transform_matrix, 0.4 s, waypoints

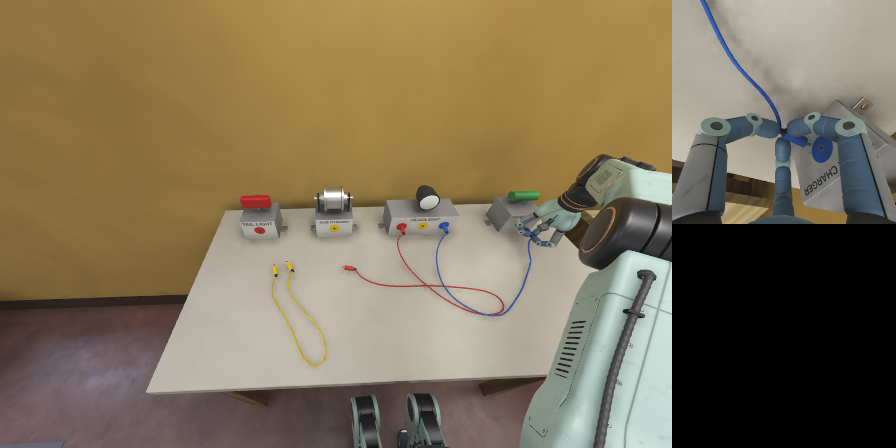R 502 -430 38, 10 1 -99, 99 3 10, 12, tips 0 -14 131, 12 6 133, -13 6 133. Base. Head -2 46. Camera 67 207 582, 69 -3 -72, -4 -100 0
matrix: -0.029 0.994 0.102 0.502 1.000 0.029 0.006 -0.430 0.003 0.102 -0.995 0.038; gripper: 0.012; thumb: 0.000 -0.014 0.131; index: 0.012 0.006 0.133; middle: -0.013 0.006 0.133
base: 0.000 0.000 0.000
head: -0.041 0.811

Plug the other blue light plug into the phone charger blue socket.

matrix: -0.030 0.994 0.109 0.505 1.000 0.029 0.007 -0.429 0.004 0.109 -0.994 0.038; gripper: 0.000; thumb: 0.000 -0.015 0.131; index: 0.009 0.005 0.131; middle: -0.010 0.005 0.131
head: -0.041 0.809
